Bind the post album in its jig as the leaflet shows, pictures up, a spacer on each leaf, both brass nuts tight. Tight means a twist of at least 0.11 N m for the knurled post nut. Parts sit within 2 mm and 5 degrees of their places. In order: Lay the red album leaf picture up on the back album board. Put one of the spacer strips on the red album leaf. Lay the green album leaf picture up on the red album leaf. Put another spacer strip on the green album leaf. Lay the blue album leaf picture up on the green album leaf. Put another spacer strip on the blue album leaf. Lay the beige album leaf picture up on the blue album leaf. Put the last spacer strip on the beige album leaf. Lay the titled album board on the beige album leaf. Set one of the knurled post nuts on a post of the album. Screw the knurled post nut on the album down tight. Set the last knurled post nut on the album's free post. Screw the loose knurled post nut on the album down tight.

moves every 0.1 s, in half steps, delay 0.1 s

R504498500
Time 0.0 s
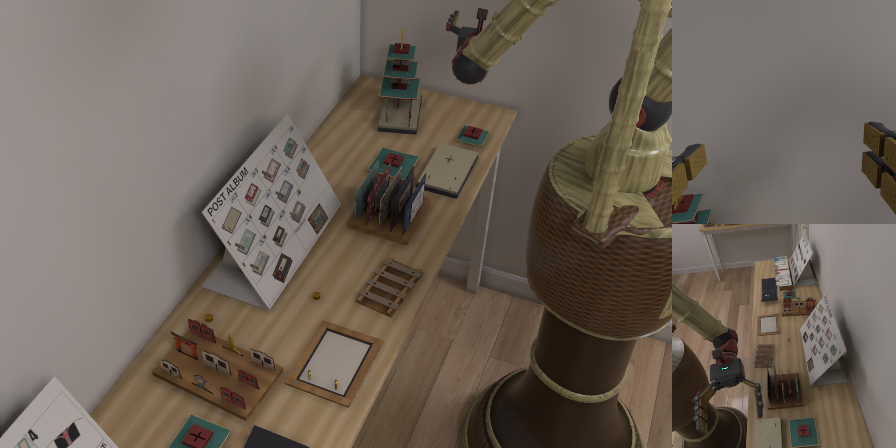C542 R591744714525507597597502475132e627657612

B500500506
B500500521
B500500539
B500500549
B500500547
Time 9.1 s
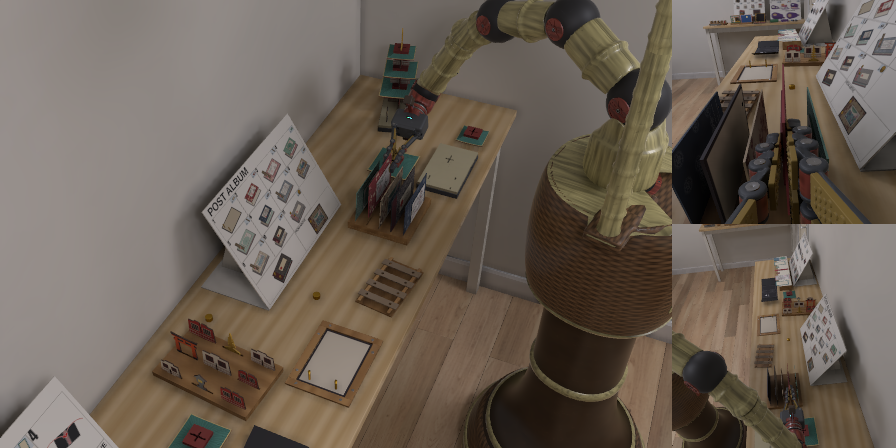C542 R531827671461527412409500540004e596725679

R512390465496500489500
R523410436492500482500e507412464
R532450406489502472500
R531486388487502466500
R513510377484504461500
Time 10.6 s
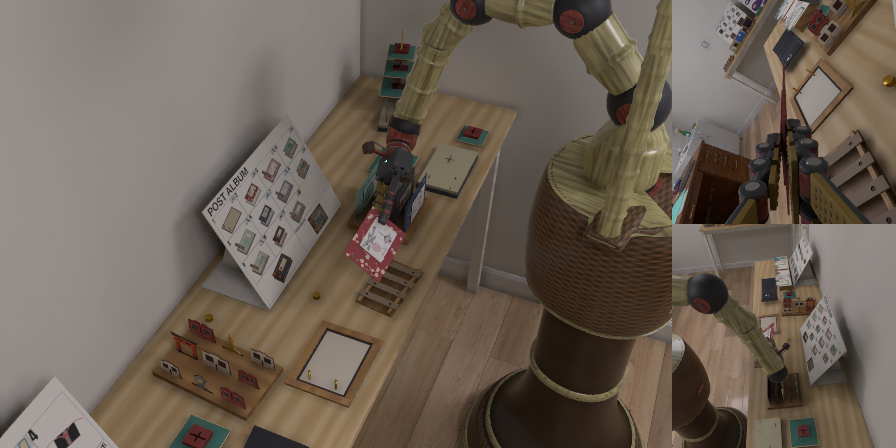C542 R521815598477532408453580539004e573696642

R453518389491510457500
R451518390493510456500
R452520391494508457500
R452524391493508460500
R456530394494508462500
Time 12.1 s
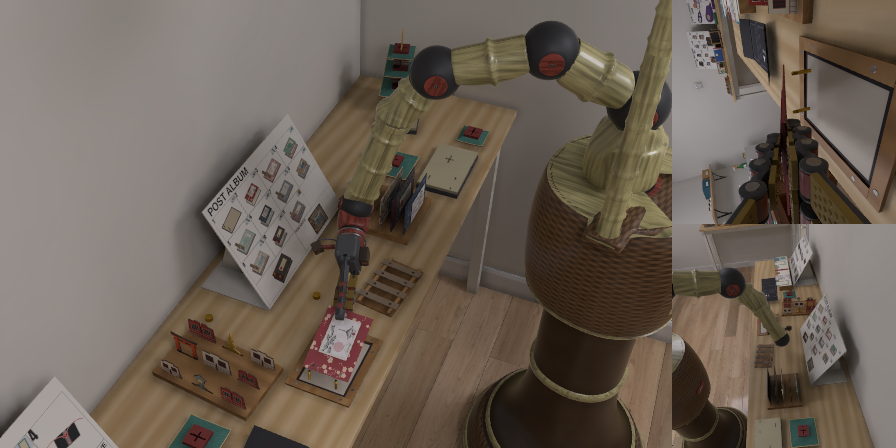C542 R499835544487533406514594531004e551717605

R504496502
hold
hold
hold
R496504498
R490512494498502501500
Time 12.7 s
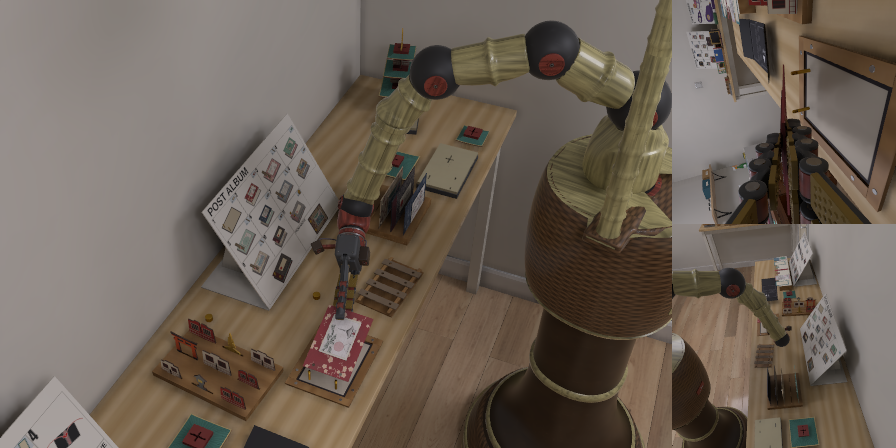C542 R499835544488533406514594531004e551717605

R492514493
R498510497
R501504502
R502500503
R503500501
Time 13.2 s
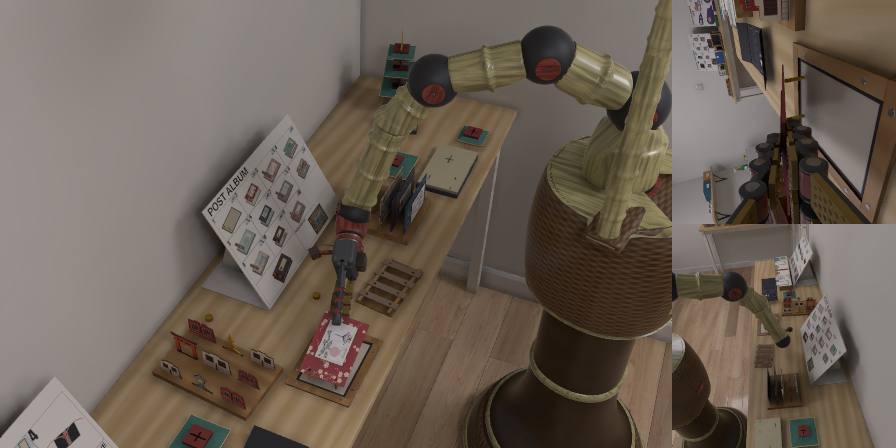C542 R497838544487532406514594530004e551721604

R503500498
R503500498
R503500498
R503506501
R503512501
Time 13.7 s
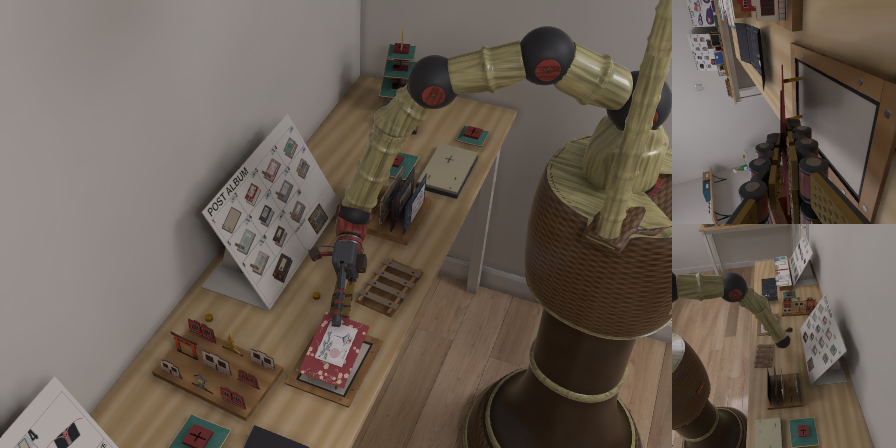C542 R497840543487532406514594530004e551722604

R503508501
hold
hold
hold
hold
hold
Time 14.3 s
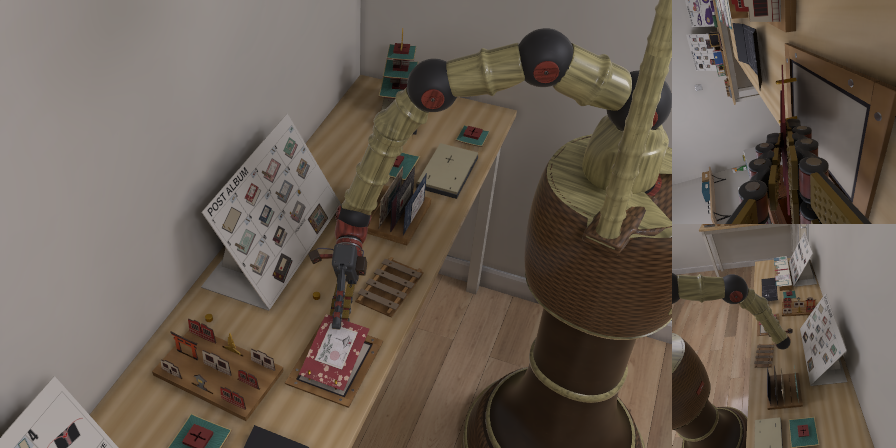C542 R497842543487532406514594530004e550724604

R503496501500500500516
hold
hold
hold
hold
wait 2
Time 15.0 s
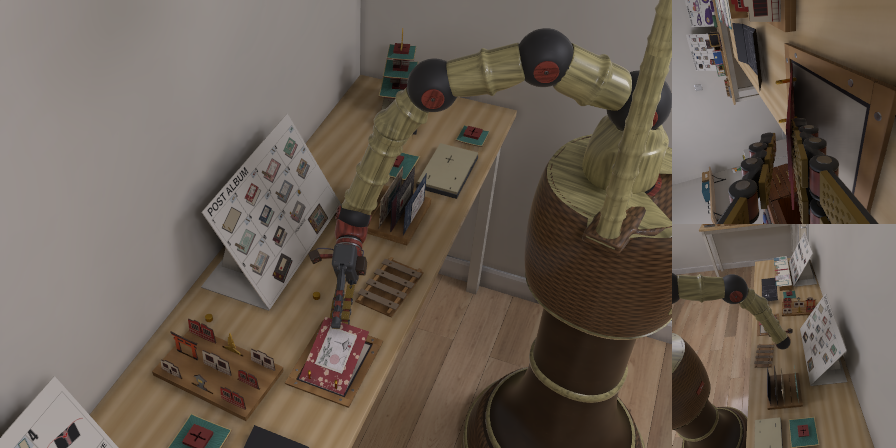C542 R497842543487532406514594530019e550724604

hold
R503500501506502499500
R505506504517506497500
R504508507526508497500
R505510509530510497500
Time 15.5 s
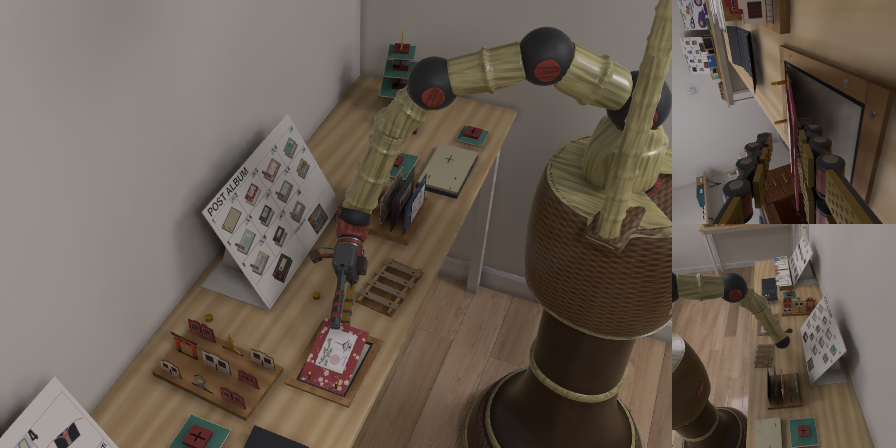C542 R497843544485537408515592535022e551721604

R507510508532510496500
R507510508532510496500
R503508505530510497500
R505510504530510497500
R505510504532512496500
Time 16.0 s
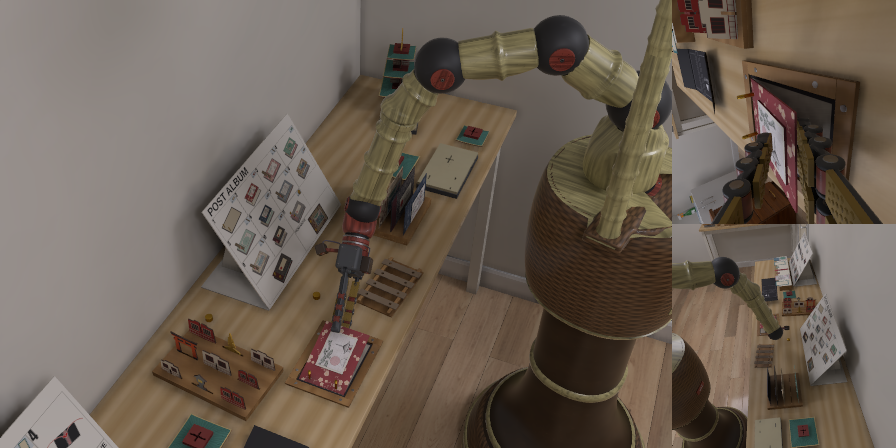C542 R497846546478562425523578558022e554706596

R504508502532510496500
R505506502526508497500
R505502502519506496500
R506500506512504498500
R506498510
